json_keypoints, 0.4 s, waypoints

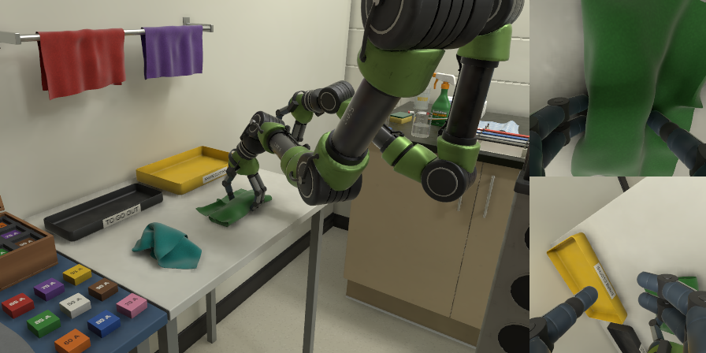R 588 -273 172, 58 0 -82, -77 34 -54, 39, tips 0 -29 146, 12 28 146, -12 28 147. L 596 -99 17, -1 0 -100, 100 8 -1, 56, tips 0 37 145, 12 -36 146, -12 -36 146. Base. Camera -88 822 549, 52 -77 -37, -83 -56 2
{"right": {"points": [518.9, -272.7, 269.8, 610.6, -283.2, 187.6, 565.1, -262.8, 155.6], "thumb": [0.0, -28.8, 145.6], "index": [11.5, 27.5, 146.4], "middle": [-11.5, 27.7, 146.7]}, "left": {"points": [597.3, -98.7, 136.9, 634.1, -95.8, 16.6, 558.1, -101.9, 17.3], "thumb": [0.0, 37.4, 145.2], "index": [11.5, -36.0, 146.3], "middle": [-11.5, -35.9, 146.2]}, "base": [0.0, 0.0, 0.000]}

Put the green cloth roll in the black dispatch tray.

{"right": {"points": [518.8, -272.8, 269.8, 610.6, -283.3, 187.7, 565.0, -262.9, 155.6], "thumb": [0.0, -28.4, 145.6], "index": [11.5, 27.7, 146.3], "middle": [-11.5, 27.1, 146.7]}, "left": {"points": [597.3, -98.3, 134.6, 621.2, -96.4, 14.1, 568.9, -100.6, 15.1], "thumb": [0.0, 22.5, 143.2], "index": [11.5, -24.8, 145.2], "middle": [-11.5, -24.1, 145.0]}, "base": [0.2, 0.0, 0.000]}
